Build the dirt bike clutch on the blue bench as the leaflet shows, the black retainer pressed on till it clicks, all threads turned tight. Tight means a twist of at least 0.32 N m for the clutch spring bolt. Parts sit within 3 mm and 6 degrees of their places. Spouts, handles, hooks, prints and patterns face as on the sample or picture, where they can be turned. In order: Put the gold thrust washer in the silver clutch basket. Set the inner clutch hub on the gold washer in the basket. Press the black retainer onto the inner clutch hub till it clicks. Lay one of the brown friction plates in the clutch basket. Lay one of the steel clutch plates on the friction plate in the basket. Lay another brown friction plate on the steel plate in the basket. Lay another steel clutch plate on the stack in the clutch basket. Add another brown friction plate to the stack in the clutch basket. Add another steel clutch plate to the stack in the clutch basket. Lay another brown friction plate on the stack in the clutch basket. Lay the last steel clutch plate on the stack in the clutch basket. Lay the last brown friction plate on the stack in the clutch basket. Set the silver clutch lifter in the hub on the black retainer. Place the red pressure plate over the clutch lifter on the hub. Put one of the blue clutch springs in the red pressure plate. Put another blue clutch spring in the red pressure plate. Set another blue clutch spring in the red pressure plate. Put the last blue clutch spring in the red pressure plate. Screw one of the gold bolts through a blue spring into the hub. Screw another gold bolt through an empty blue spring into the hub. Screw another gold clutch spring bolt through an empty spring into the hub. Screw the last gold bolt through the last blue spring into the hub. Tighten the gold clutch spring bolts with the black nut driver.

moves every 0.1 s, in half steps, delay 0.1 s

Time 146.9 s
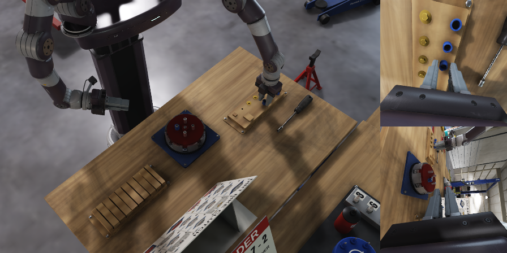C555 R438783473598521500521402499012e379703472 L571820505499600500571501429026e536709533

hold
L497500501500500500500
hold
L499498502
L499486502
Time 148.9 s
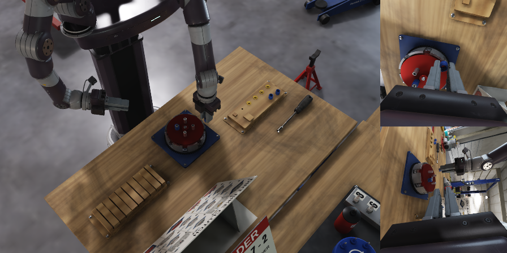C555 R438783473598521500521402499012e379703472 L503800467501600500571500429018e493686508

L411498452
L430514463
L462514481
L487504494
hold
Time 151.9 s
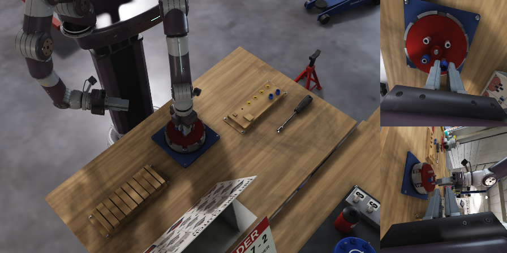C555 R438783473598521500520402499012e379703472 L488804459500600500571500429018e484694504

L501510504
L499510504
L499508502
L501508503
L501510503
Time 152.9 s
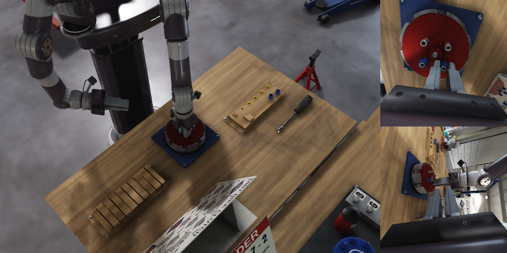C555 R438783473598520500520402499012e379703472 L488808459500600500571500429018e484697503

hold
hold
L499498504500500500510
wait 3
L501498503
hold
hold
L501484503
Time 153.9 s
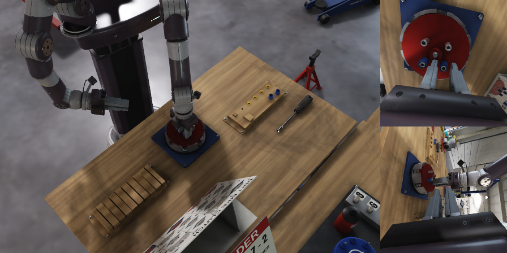C555 R438783473598520500520402499012e379703472 L488808459500600500571500429028e484697503

L505472504
L522468516
L547474531500500500503
L574486544
L593500555
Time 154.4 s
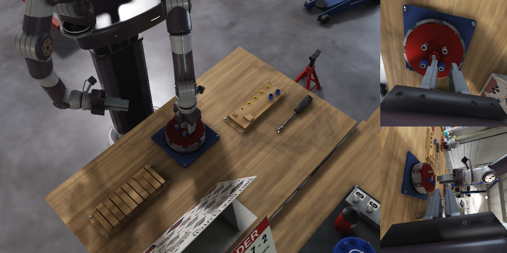C555 R438783473598520500520402499012e379703472 L495802463500600500571500429031e490689506

L600506560
L601506562500500500500
L601504562
L601504562500500500504
L600506560
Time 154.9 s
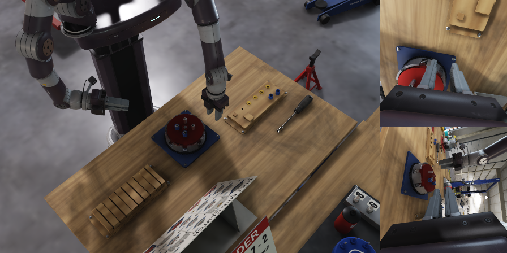C555 R438783473598520500520402499012e379703472 L522804479499600500571500429031e509688514

L602510560501500498505
L602514560
L602518560501500498506
L602520560
L600522560
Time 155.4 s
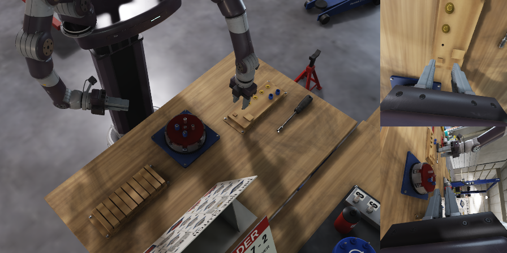C555 R438783473598521500521402499012e379703472 L549808495499600500571500429037e526693525

L600524560
L599524557501500498503
L592520553
L577516546
L546510526
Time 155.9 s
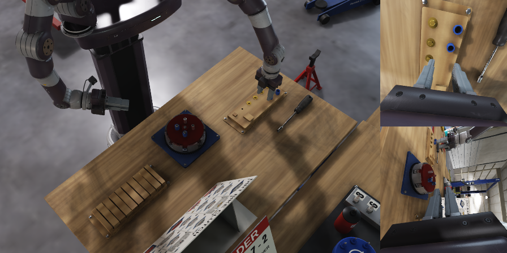C555 R438783473598521500521402499012e379703472 L575814511499600500571501429040e539704537

L516502510
hold
hold
hold
hold
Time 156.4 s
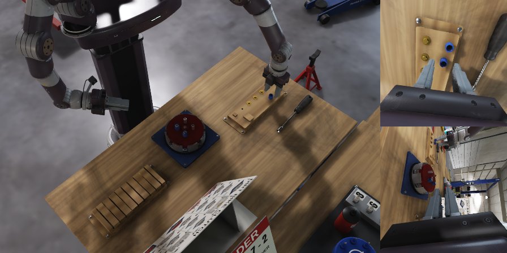C555 R438783473598521500521402499012e379703472 L579815513500600500571500429040e540705538

L499510502500500500492
L499518502
L497522501
L500520500498502499494
L497514501
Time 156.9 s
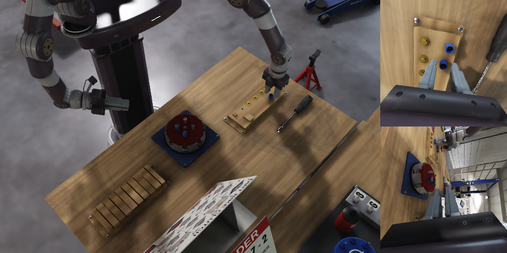C555 R438783473598521500521402499012e379703472 L579819513500600500570500429026e540710538

L499506502
hold
hold
L500498500500500500474
hold
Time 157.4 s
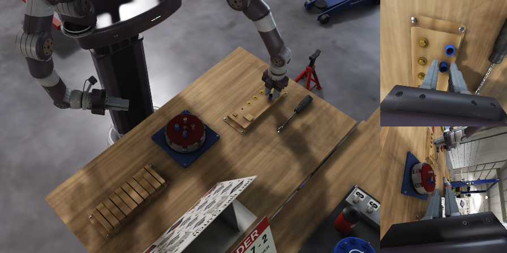C555 R438783473598521500521402499012e379703472 L579820513500600500570500429018e540711538

L497498501
hold
L499496502
L499484502
L496468501
L477460492
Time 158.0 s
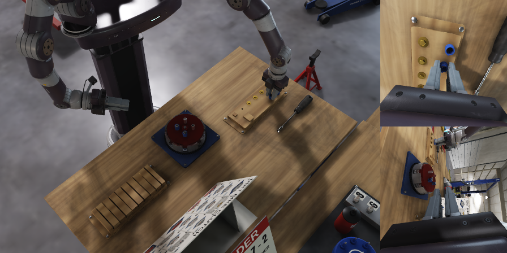C555 R438783473598521500521402499012e379703472 L579819513500600500570500429018e540708538

L455458484
L427466473
L405474463
L395480460
L393480459
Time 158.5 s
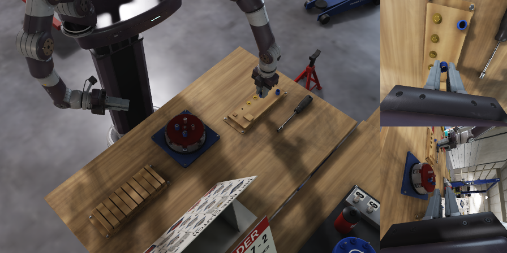C555 R438783473598521500521402499012e379703472 L562810505501600500570499429018e530693530

L395480460
L395480462
L395482462
L395482460
L394480457
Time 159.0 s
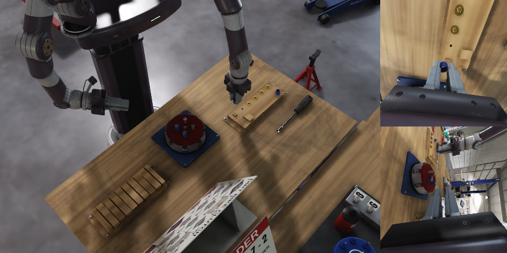C555 R438783473598521500521402499012e379703472 L534805494501600500570499429018e514685520

L393480459
L395482460
L395482460
L395480460
L397482460
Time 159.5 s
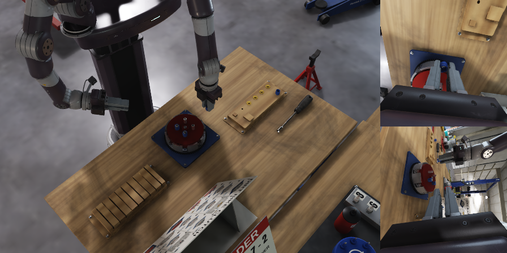C555 R438783473598520500520402499012e379703472 L505800482500600500570500429018e494680512

L414500466
L436518476
L467516486
hold
L499500502
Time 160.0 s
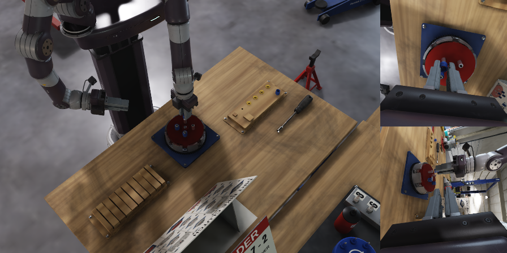C555 R438783473598520500520402499012e379703472 L488801474500600500570500429018e485683509

hold
hold
hold
hold
L501500503
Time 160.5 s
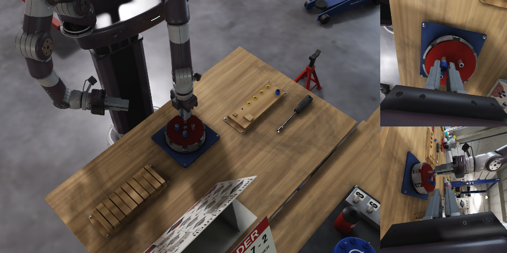C555 R438783473598520500520402499012e379703472 L488801474499600500570500429018e485683509

L503504503
L503508503
L501506503
L501502503
hold
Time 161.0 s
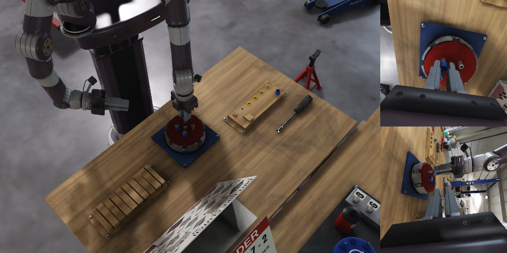C555 R438783473598520500520402499012e379703472 L489803474499600500570500429018e485685508

L501500504
L499500504
hold
L499500502
hold
L501502503
L501506503
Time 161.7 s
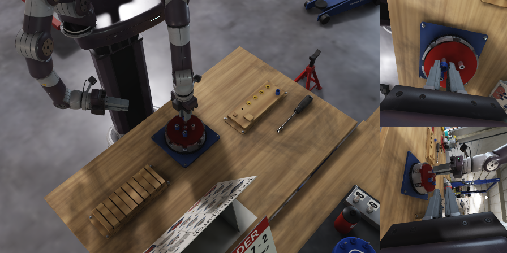C555 R438783473598520500520402499012e379703472 L488804475500600500570500429018e485685508

L501510503
L501510503
L501508503
L501508503
L499510502
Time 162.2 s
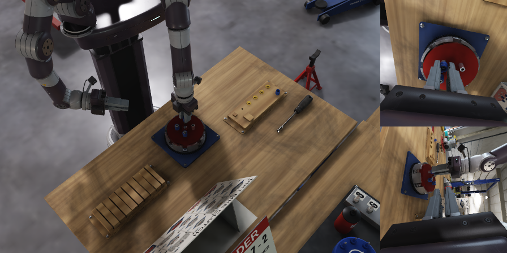C555 R438783473598521500520402499012e379703472 L489806475499600500570500429018e485688507

L499510502
L501510503
L501508503
L501506503
L501498503
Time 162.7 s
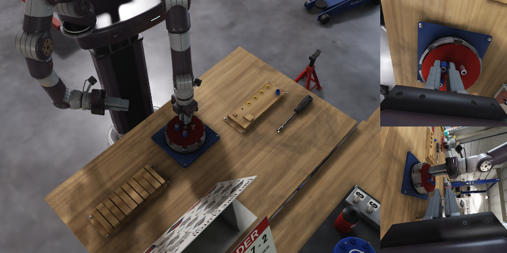C555 R438783473598520500520402499012e379703472 L489809475500600500570500429018e485690507

hold
hold
hold
hold
hold
L499498502500500500510
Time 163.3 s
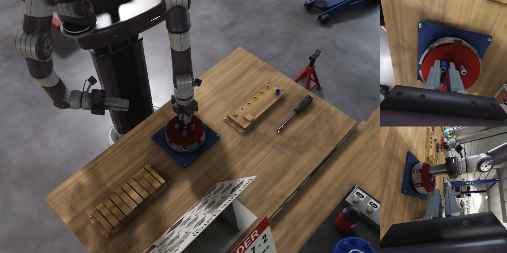C555 R438783473598520500520402499012e379703472 L489809475499600500570500429018e485690507

hold
hold
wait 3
L501486503
L504472506
L525468515
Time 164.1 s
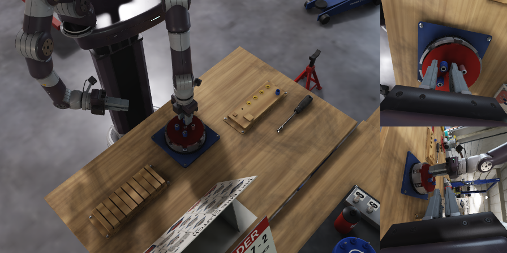C555 R438783473598520500520402499012e379703472 L489807474499600500570500429028e485687508

L550474526501500498503
L581490536
L600504547500498500500
L607512552
L607514552
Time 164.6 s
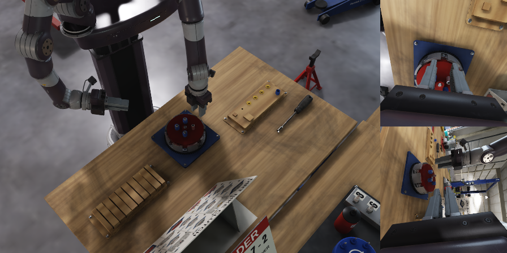C555 R438783473598521500521402499012e379703472 L510804485499600500571500429031e500684513

L609514552
L609514552501500498504
L611514553
L611514551
L610514550
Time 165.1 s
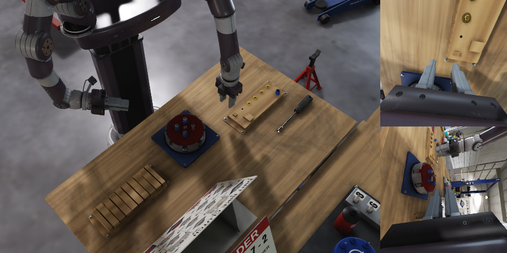C555 R438783473598520500520402499012e379703472 L536808497499600500571500429035e520689523

L610514550
L609514552
L609512552501500498504
L610514550
L608514550
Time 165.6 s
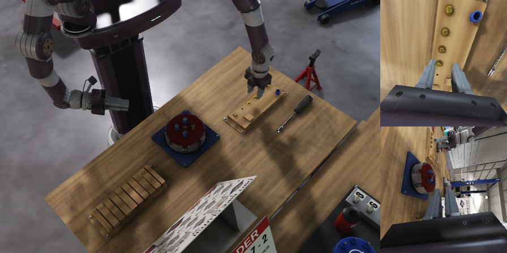C555 R438783473598521500521402499012e379703472 L566812511499600500571500429039e536698536

L600512547
L584510539
L549506523
hold
L502498501
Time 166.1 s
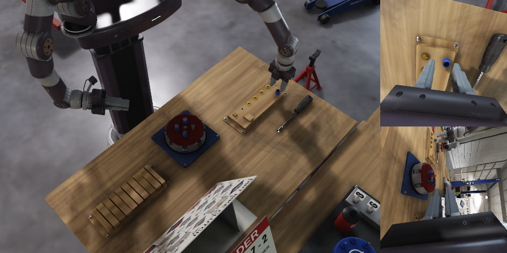C555 R438783474598521500521402499012e379703472 L586815520500600500570500429039e543708543

hold
L498500499501500498494
L499506496
L501514492498500499493
L502520494
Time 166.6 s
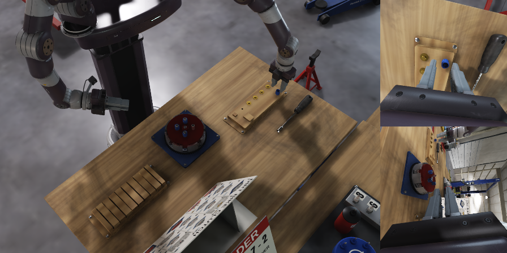C555 R438783473598521500521402499012e379703472 L586816519501600500571500429032e543710543

L499522497500500500494
L498514499
L500506500500500500474
hold
hold
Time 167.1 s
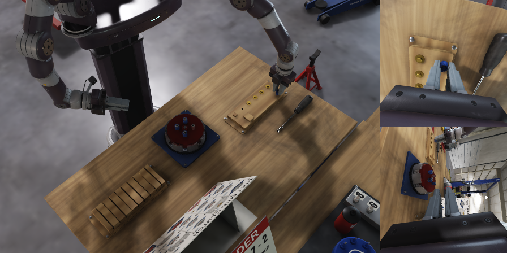C555 R438783473598521500521402499012e379703472 L587820518500600500570500429018e543714543

hold
L499498502
L499486502
L494470500
L476458490
L453456476
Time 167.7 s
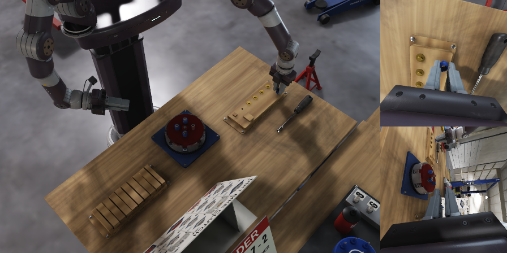C555 R438783473598521500521402499012e379703472 L586816518501600500571499429018e542708542

L425464459
L404474448
L394480445
L392482444
L392482444
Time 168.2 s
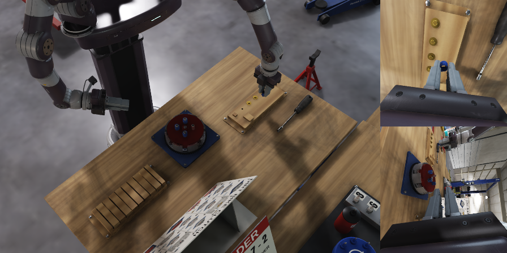C555 R438783473598521500521402499012e379703472 L564809505501600500571499429018e531693530

L394480445
L395480443
L395480443
L395480443
L395482443
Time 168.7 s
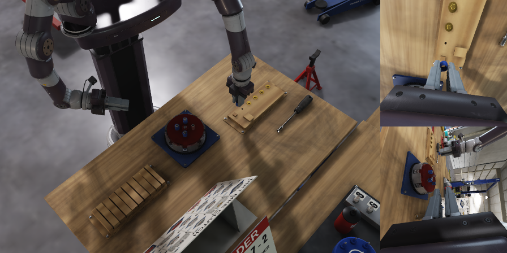C555 R438783473598521500521402499012e379703472 L536804489501600500571500429018e513686518

L394482445
L395480443
L395480443
L398486446500500500500
L414502454
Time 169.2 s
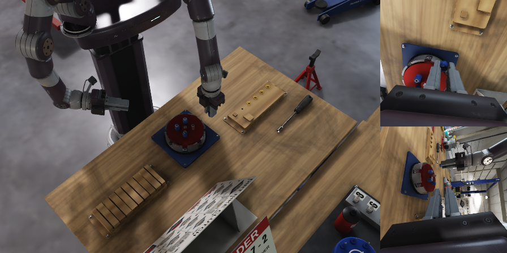C555 R438783473598521500521402499012e379703472 L508799473501600500571500429018e494684509

L434516465
L464514481
L489504494497500501500
hold
hold
